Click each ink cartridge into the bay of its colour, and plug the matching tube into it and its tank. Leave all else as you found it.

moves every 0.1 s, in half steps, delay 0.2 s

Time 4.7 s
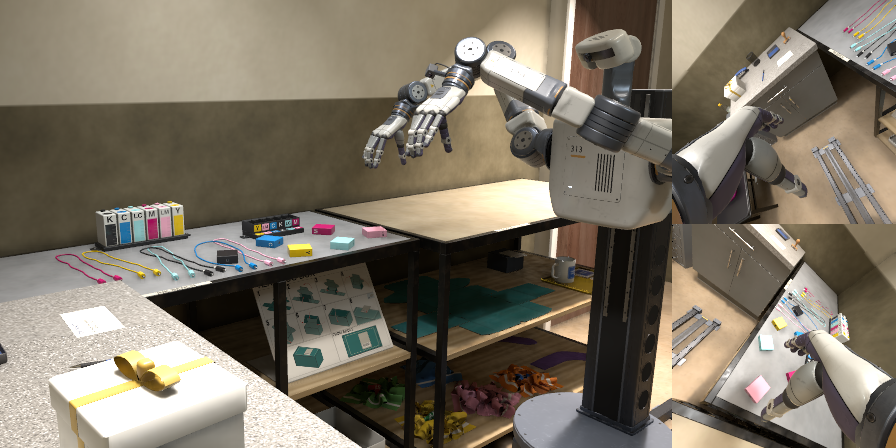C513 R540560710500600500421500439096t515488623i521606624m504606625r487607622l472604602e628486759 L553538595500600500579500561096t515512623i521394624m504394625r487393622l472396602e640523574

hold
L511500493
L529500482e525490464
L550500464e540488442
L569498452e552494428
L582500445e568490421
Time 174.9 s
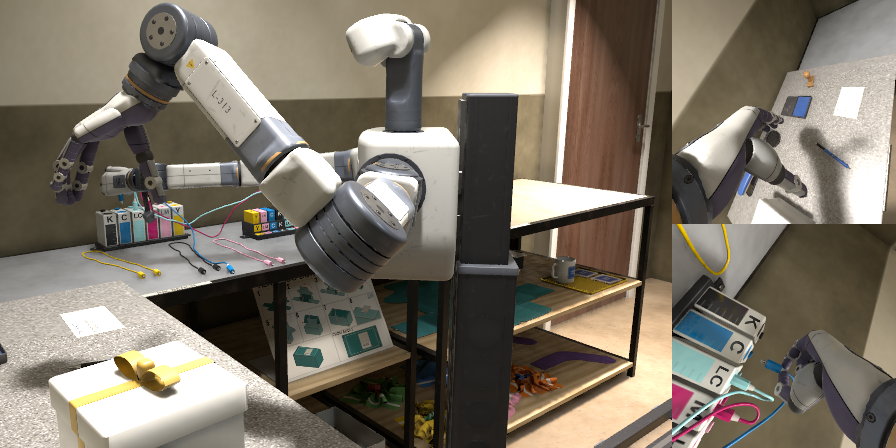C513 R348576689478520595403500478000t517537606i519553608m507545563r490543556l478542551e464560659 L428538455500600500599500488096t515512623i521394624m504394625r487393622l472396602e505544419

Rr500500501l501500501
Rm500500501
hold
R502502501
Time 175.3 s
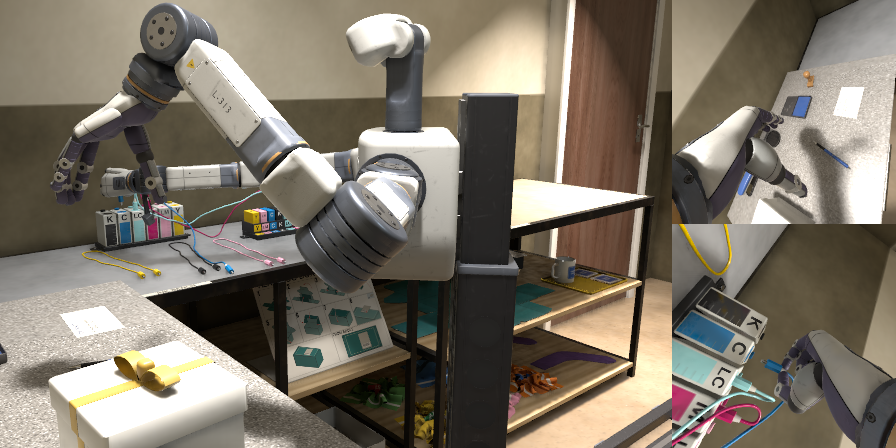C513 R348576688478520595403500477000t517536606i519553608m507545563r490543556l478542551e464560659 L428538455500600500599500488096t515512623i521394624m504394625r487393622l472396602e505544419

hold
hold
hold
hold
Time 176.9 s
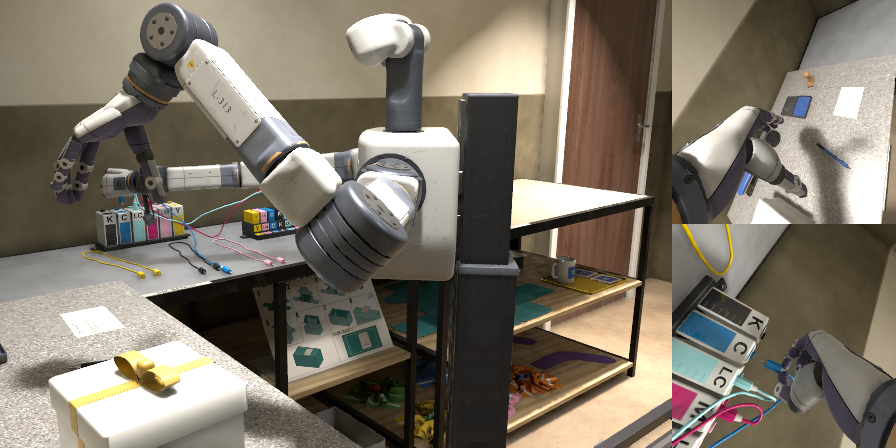C513 R349576689478520595403500477000t517536607i519553608m507545564r490543557l478542552e464560660 L428538455500600500599500488096t515512623i521394624m504394625r487393622l472396602e505544419

R500508500504500505500t501506497i501494497
R498516499508500509500i501493496
R498520499510500510500t501507497m500500499r500500499l500500499
R498518499508500509500
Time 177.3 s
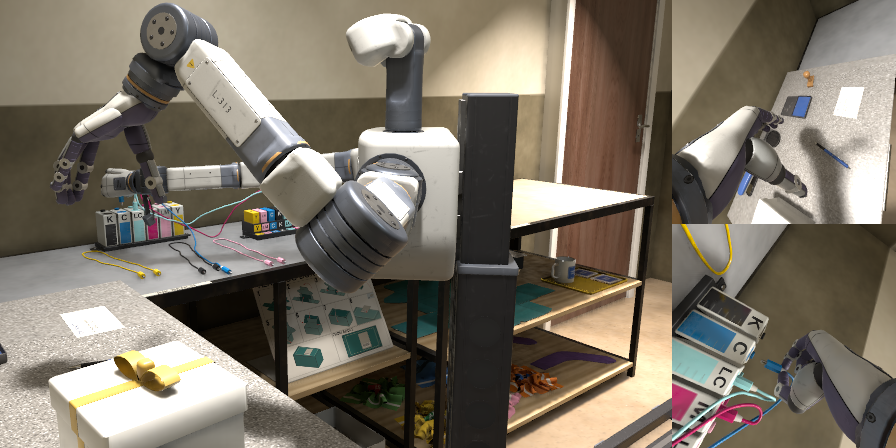C513 R349577689477517596403498477000t517537606i519553608m507545564r490543557l478542552e464562659 L428538455500600500599500488096t515512623i521394624m504394625r487393622l472396602e505544419

R501514498
R501512498501500503500
R500510500
R499512502
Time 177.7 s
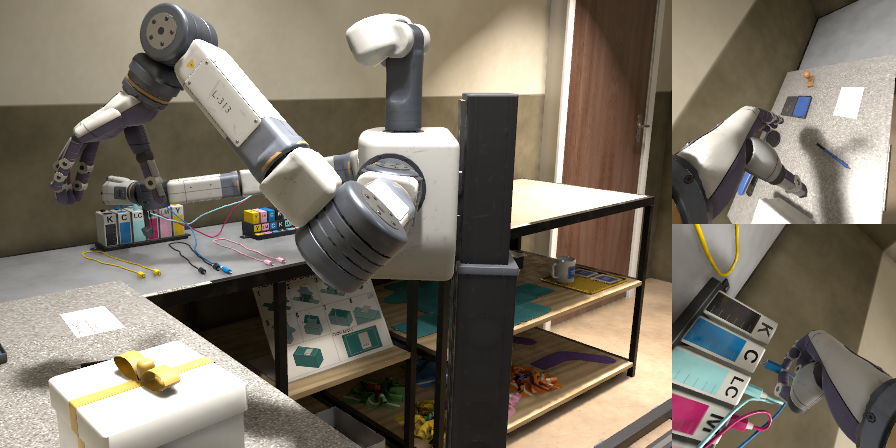C513 R348580688476512596403494477000t517537606i519553608m507545563r490543556l478542551e464564659 L428538455500600500599500488096t515512623i521394624m504394625r487393622l472396602e505544419

R499516502t501508496
R498518503t502509496i502491495
R498516503t502510495i502490494
Rt503512494i502488493
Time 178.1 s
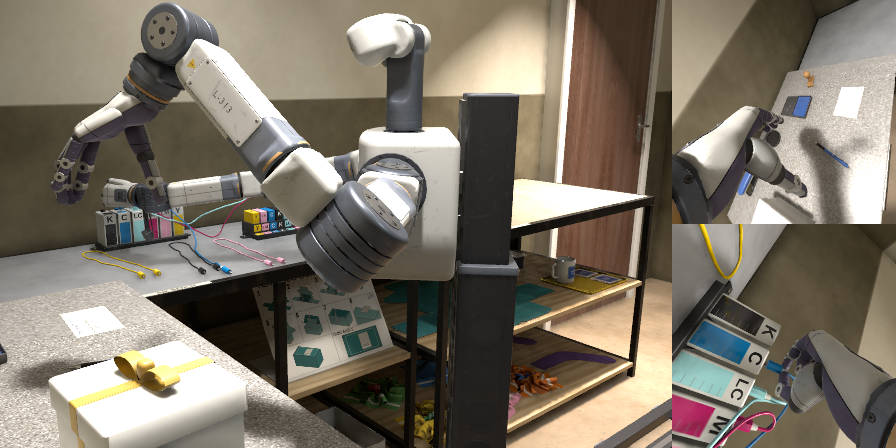C513 R348582688476512596403493477000t516537606i519553608m507545563r490543556l478542551e464565658 L428538454500600500599500488096t515512623i521394624m504394625r487393622l472396602e505544419

Rt503513493i502487491
Rt503514492i502485490
R501516503t504515491i503483488
R502524504t504517490i503482487
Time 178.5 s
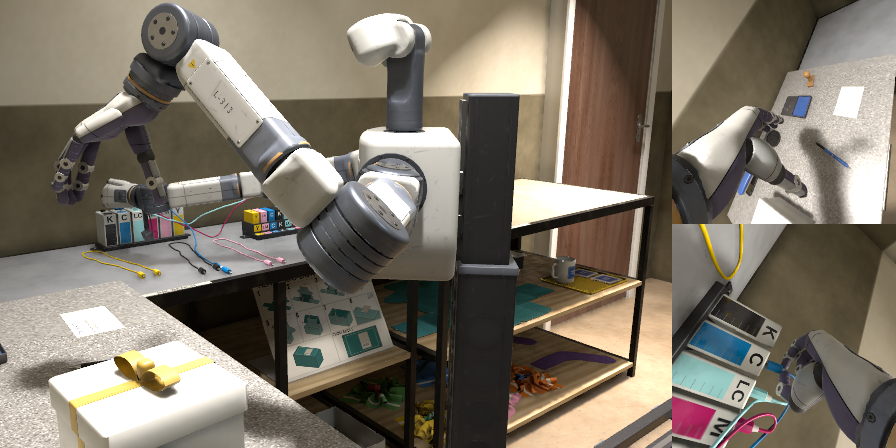C513 R348582688476512596403493477000t516539606i520554609m507545563r490543556l478542551e464565657 L428538454500600500599500488096t515512623i521394624m504394625r487393622l472396602e505544419

R505532503
R507540504
R506548506t505517489i505481486
R503548506
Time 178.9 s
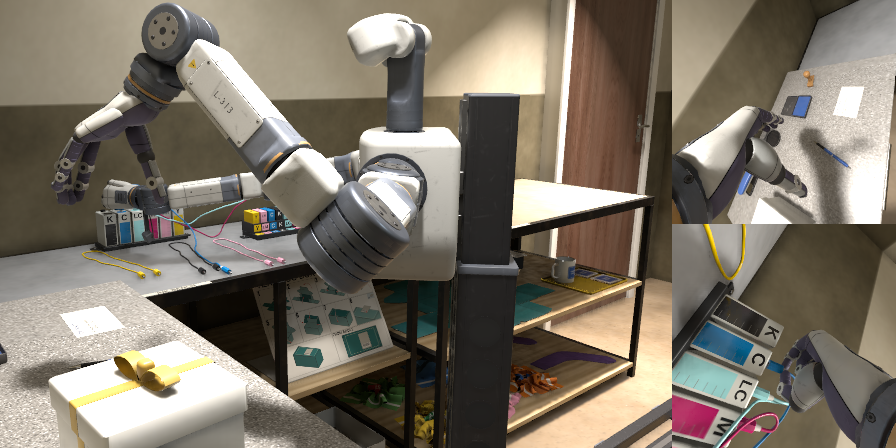C513 R349583688476511596403492477000t515539606i519554609m507545563r490543556l478542551e464566658 L429538454500600500599500488096t515512623i521394624m504394625r487393622l472396602e505544419

hold
hold
hold
hold
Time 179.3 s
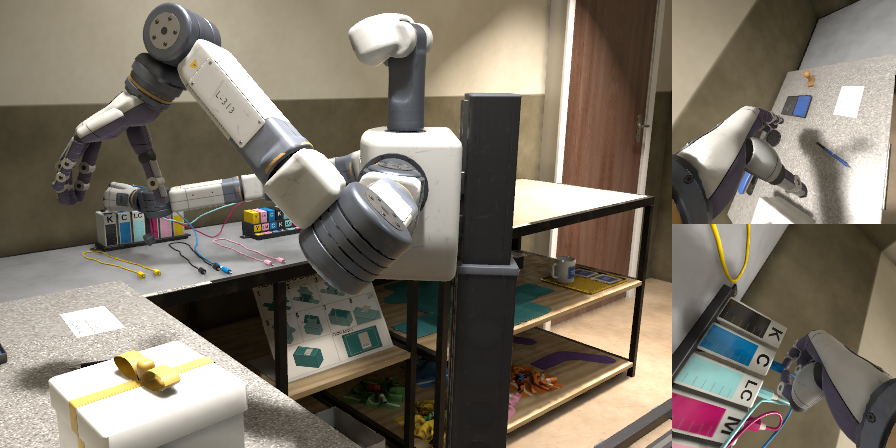C513 R349584688476511596403491477000t515540605i518555610m507545563r490543556l478542551e464567658 L429538454500600500599500488096t515512623i521394624m504394625r487393622l472396602e505544419

R500526504t505514491i504482487
R499514502t505512493i504483489
R500504500t504511494i503484490
R500498500t504510494i503485491
R500496500i503486491
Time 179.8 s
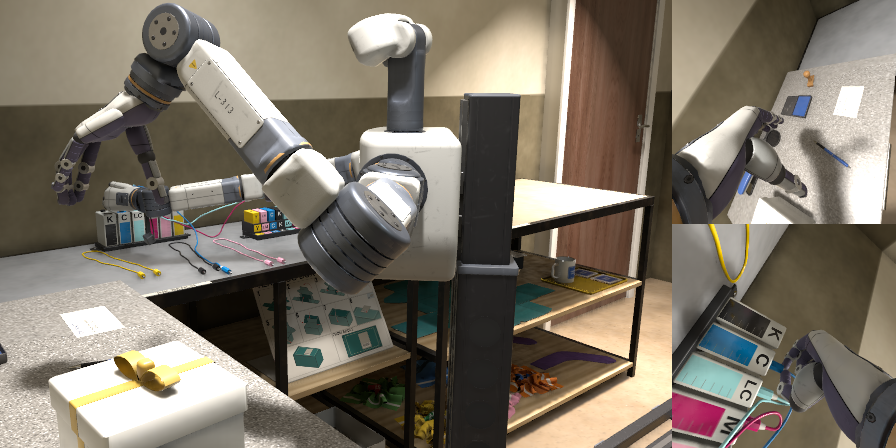C513 R349584688476512596403492477000t516540606i519554609m507545563r490543556l478542551e465566659 L428538455500600500599500488096t515512623i521394624m504394625r487393622l472396602e505544419

hold
Rt502508495i502489493
Rt501505497i501492495
Rt501504498i501493496
Rt501501499i501497497m500500502r500499502l500499501
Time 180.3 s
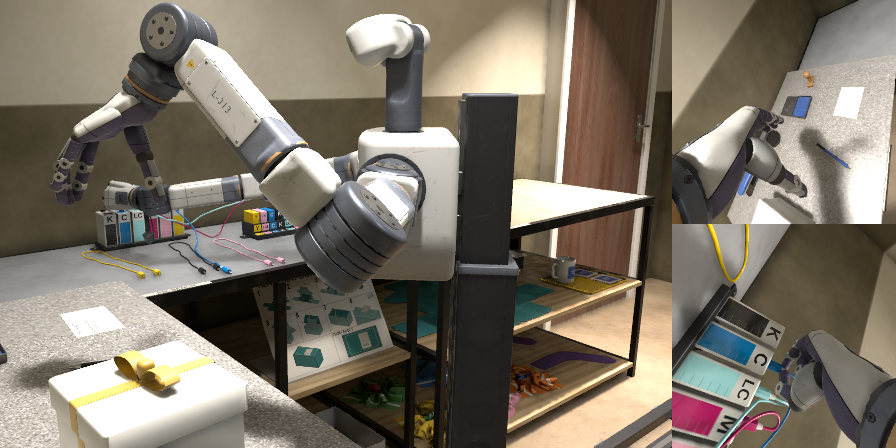C513 R349583688476512596403493477000t517538606i519554609m507545563r490543556l478542551e465566659 L428538455500600500599500488096t515512623i521394624m504394625r487393622l472396602e505544419

Rt501496501i500505498m500499503r500499504l501498506
R502500501t501492501i499510498m500499510r500498509l501498505
Rt501492502i499510499m500499506l501499507
Rt500495500m499500506
Rm499500504r500500502
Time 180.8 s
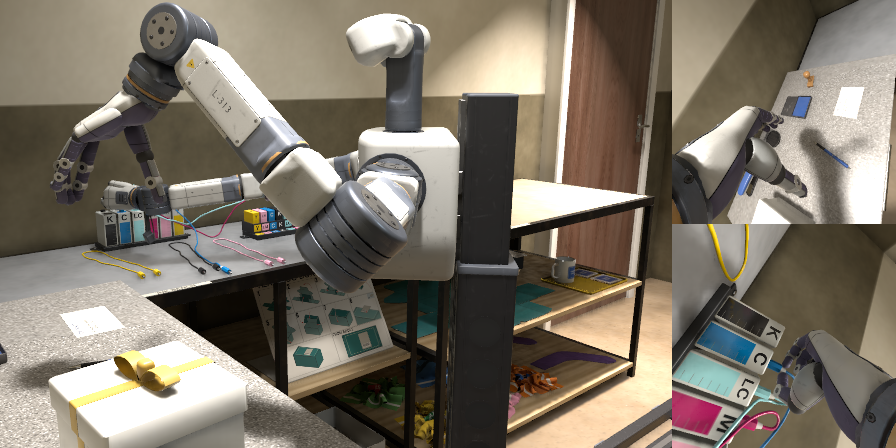C513 R349583688477512597403493477007t518531607i518562607m507544570r490541564l479539556e465566659 L428538455500600500599500488096t515512623i521394624m504394625r487393622l472396602e505544419

Rr500500501
Ri500499500m500500502
Ri500499500
R499500497
R500500491
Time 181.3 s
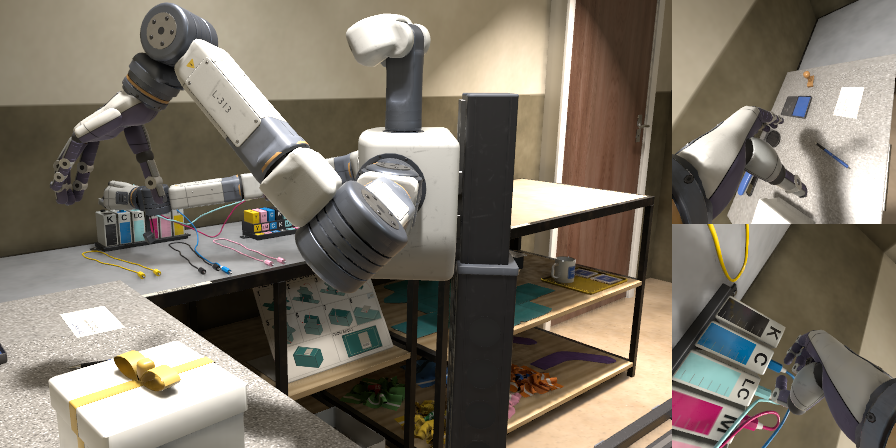C513 R349583688476512596403493477010t518530607i518565608m506544574r490541566l479539559e465566659 L428538455500600500599500488096t515512623i521394624m504394625r487393622l472396602e505544419

R504500481
R511500465497498498500
R518500448490496497500e509494517
R532500431478490494500
